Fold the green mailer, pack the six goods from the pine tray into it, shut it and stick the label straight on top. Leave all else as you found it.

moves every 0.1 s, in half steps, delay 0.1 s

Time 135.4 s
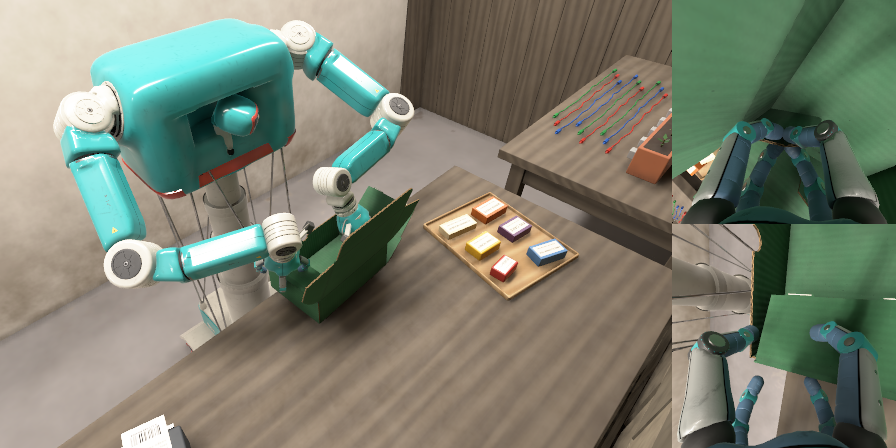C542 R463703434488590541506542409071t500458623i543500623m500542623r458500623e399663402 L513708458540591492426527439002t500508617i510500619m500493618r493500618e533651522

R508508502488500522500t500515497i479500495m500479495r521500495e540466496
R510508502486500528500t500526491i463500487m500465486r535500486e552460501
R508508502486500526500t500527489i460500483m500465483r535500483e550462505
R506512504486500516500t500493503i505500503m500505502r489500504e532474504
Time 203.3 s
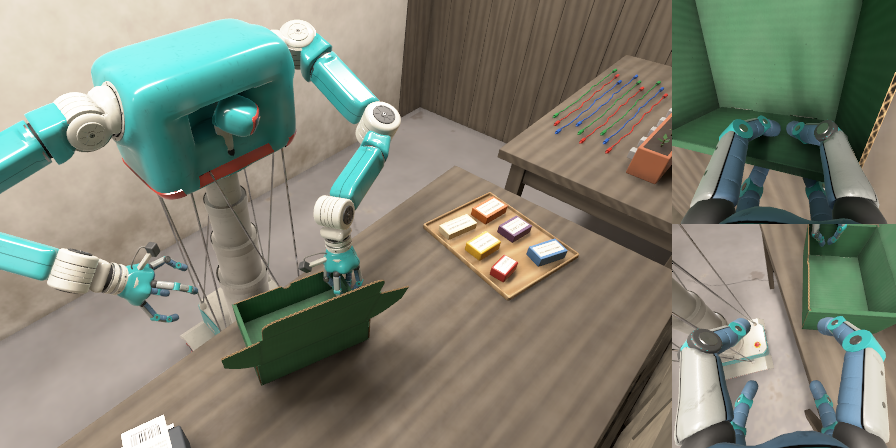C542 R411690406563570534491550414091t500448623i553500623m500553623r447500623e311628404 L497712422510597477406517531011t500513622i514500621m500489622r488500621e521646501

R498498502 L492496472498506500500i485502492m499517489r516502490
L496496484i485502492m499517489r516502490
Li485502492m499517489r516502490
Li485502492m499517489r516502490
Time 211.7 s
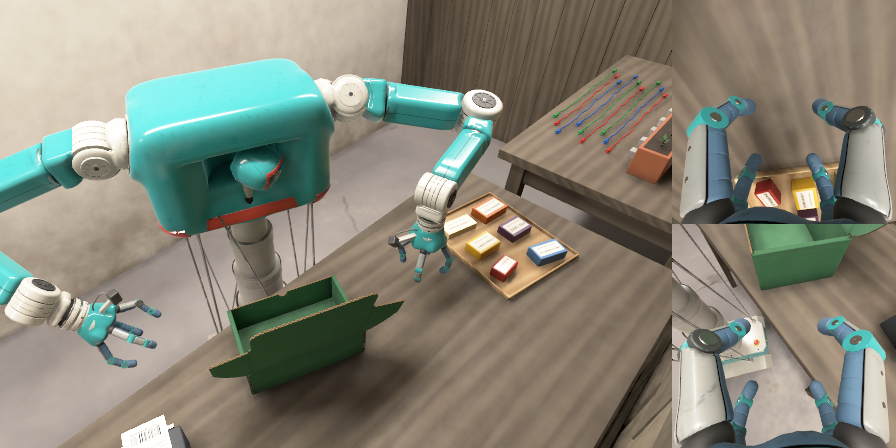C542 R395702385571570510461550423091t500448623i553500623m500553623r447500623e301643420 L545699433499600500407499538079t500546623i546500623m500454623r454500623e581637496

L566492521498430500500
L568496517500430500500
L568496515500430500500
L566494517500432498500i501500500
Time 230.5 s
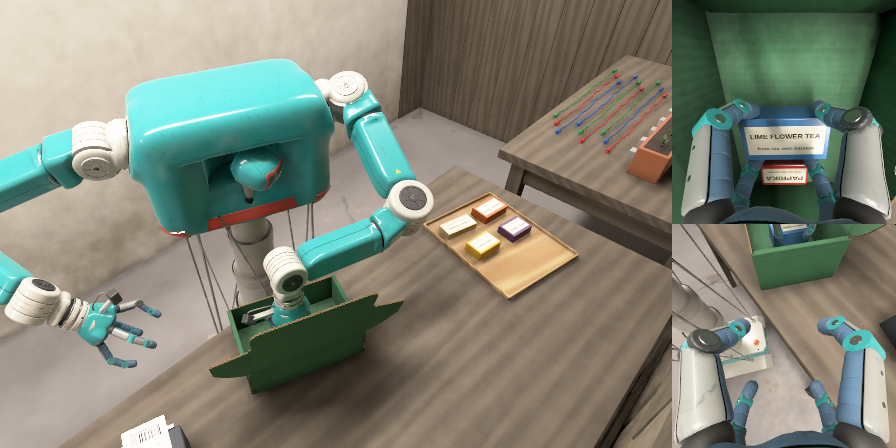C542 R395702385571570510461550423091t500448623i553500623m500553623r447500623e301643420 L470713395500600500407500538070t500544623i541500623m500461623r462500623e533655433

L532518514i476499494m504522494r518499495
L532510516t500492499i482499496m503517496r514499497
L524510512t500497500i493500500m501506500r505500500
Lt500501500i500500501m500499500r499500500
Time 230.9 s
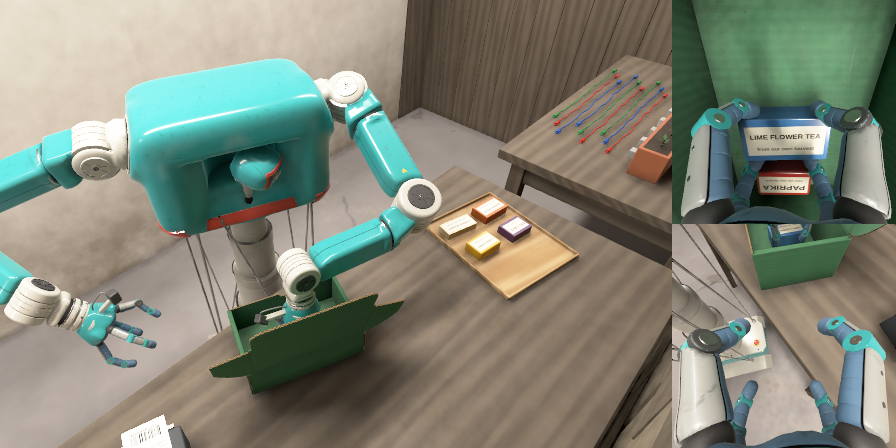C542 R395702385571570510461550423091t500448623i553500623m500553623r447500623e301643420 L475717397499600499408500538070t500544623i541500623m500461622r463500622e538657436

Lt500502500i501500500m500498500r498500500
L508510504t500503500i502500500m500497500r497500500
Lt500503500i503500500m500496500r496500500
Lt500505500i506500500m500492500r490500500
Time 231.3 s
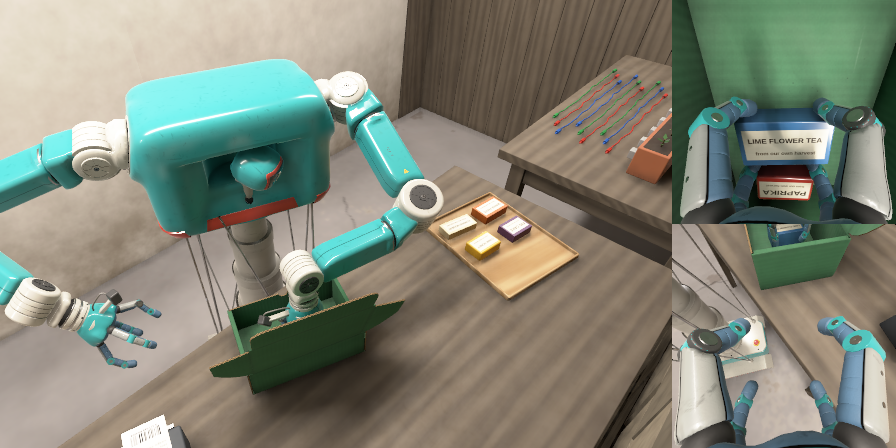C542 R395702385571570510461550423091t500448623i553500623m500553623r447500623e301644420 L477719398500600500407500538077t500548623i545500623m500458623r460500623e539657437

Li506500500m500492500r490500500
Lt500501500i503500500m500495500r493500500
L500496502t500498500r498500500
hold
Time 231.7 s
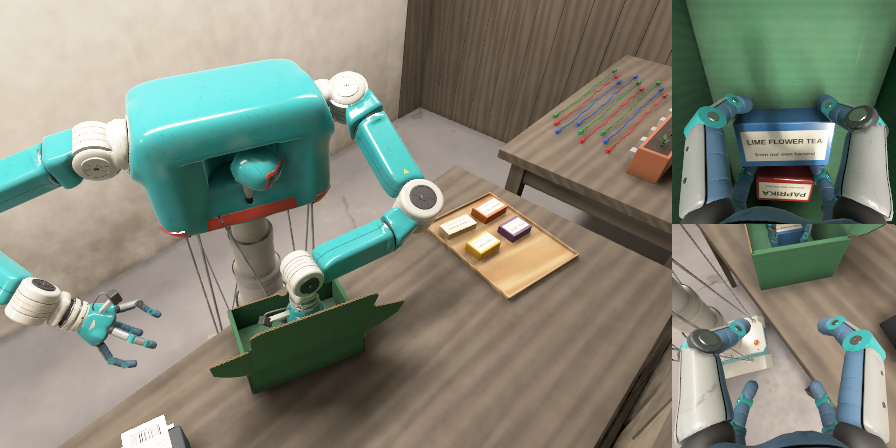C542 R395702385571570510461550423091t500448623i553500623m500553623r447500623e301643420 L477719398500600500407500538088t500552623i550500623m500451623r451500623e539657437

hold
hold
hold
hold
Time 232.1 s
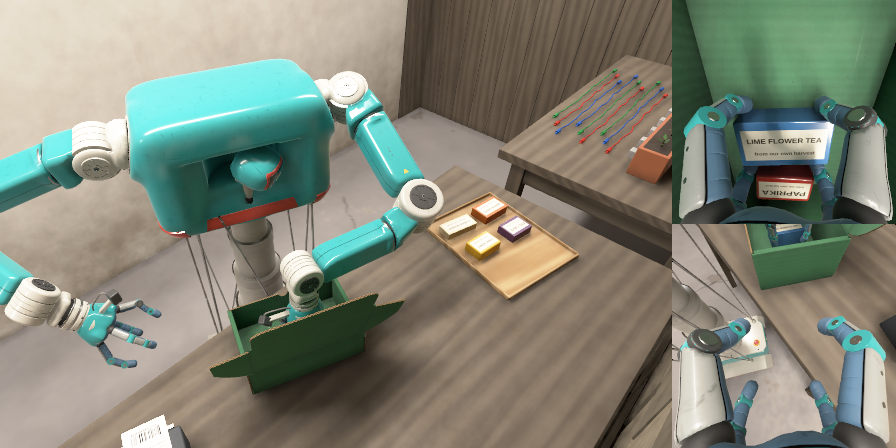C542 R395702385571570510461550423091t500448623i553500623m500553623r447500623e301643420 L477719398500600500407500538086t500549623i550500623m500450623r451500623e539657437

hold
L500460500
L500424500
L502410504
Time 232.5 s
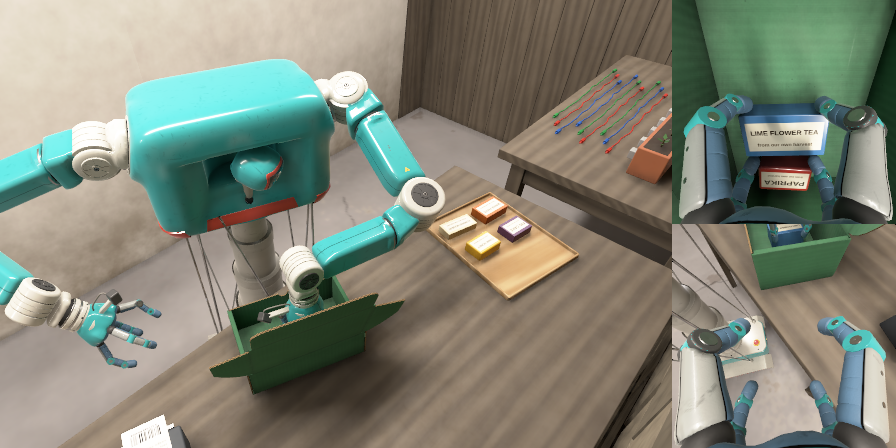C542 R395702385571570510461550423091t500448623i553500623m500553623r447500623e301643420 L477713398500600500407500538086t500549623i550500623m500450623r451500623e539656436

L510414512t500501500r499500500e518466498
L538424528502494500500
L565440545502484500500t500503500i503500500m500497500r497500500
L587466549500472500500
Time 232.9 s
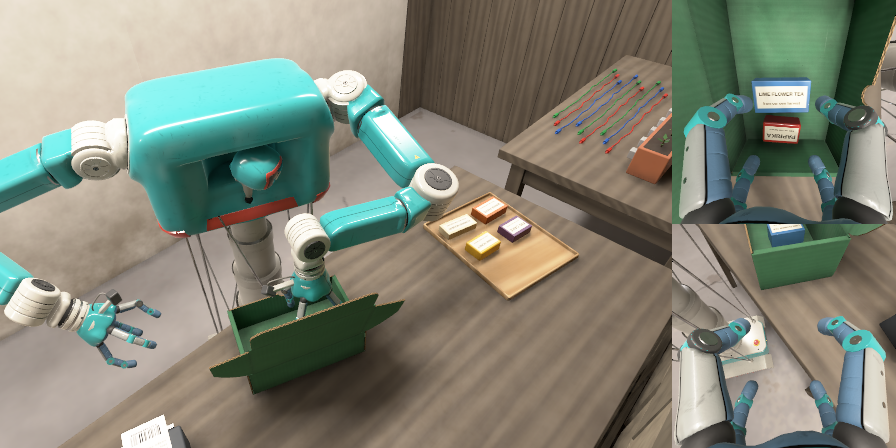C542 R395702385571570510461550423091t500448623i553500623m500553623r447500623e301643420 L481698401500600500407500536086t500550623i550500623m500450623r450500623e545648437

L597486547500462500500t500503500i504500500m500496500r496500500
L601494547502458500500t500504500i504500500m500496500r496500500
L603496547502456500500t500503500
L603498547500456500500t500504500i504500500m500495500r495500500
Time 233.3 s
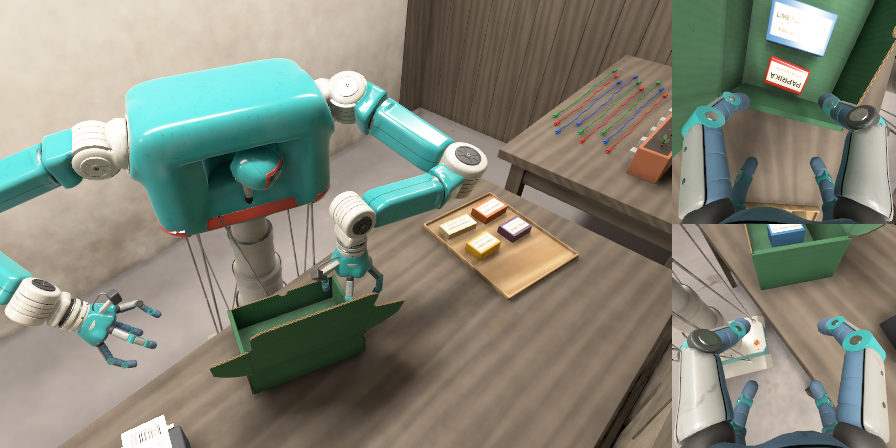C542 R395702385571570510461550423091t500448623i553500623m500553623r447500623e301643420 L502693410500600500401500510093t500553623i553500623m500447623r447500623e563645452

L607496547500454498500t500502500m500497500r497500500
L613496547500452498500t500504500i504500500m500496500r496500500
L617496547500450500500r498500500
L619496547500450500500i503500500r498500500
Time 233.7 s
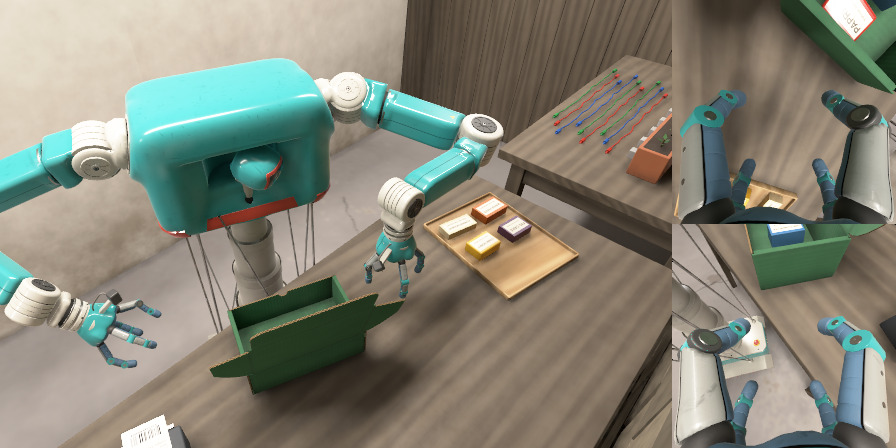C542 R395702385571570510461550423091t500448623i553500623m500553623r447500623e301643420 L529693422500600500404500471102t500558623i558500623m500442623r442500623e576640474

L621496545500448500500
L619498549500448500500i501500500m500499500r499500500
L617498557500448500500
L607500569500450498500
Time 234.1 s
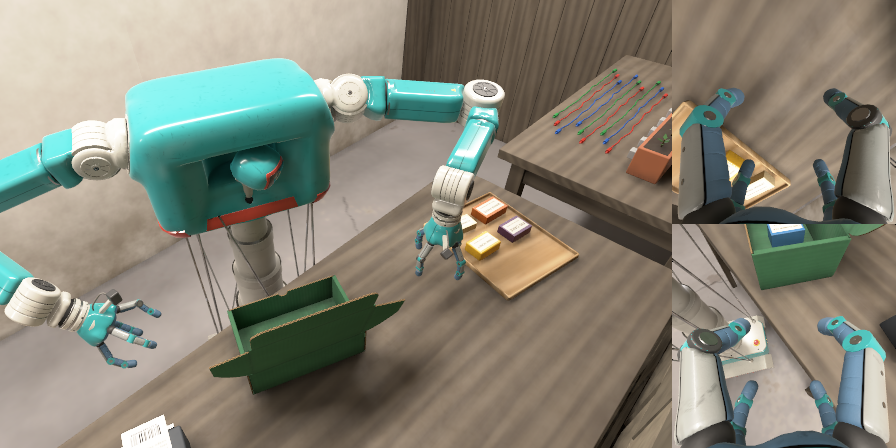C542 R395702385571570510461550423091t500448623i553500623m500553623r447500623e301643420 L556693432499600500423499436105t500559623i560500623m500441623r441500623e581631498

L599504581500448498500
L591506591500448500500
L587506597500450500500
L583508599500450498500
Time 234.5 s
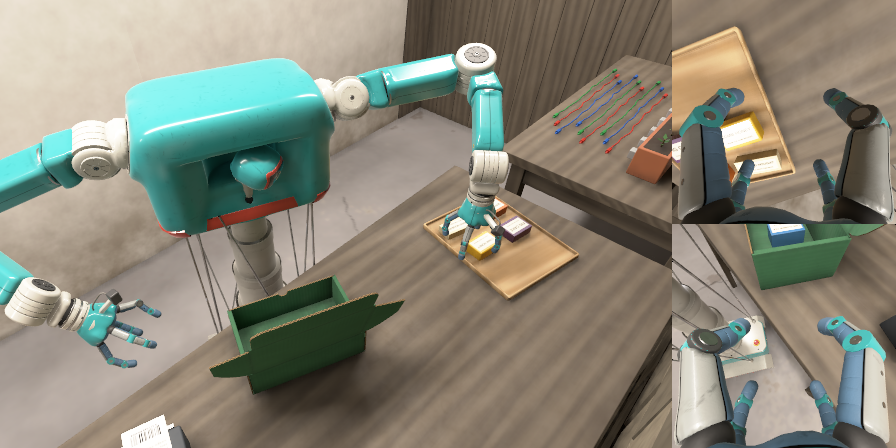C542 R395702385571570510461550423091t500448623i553500623m500553623r447500623e301643420 L577695450499600500453500412105t500559623i560500623m500441623r441500623e579617517

L579512593500452498500
L557528567500466500500
L532542536500482500500
L512532514
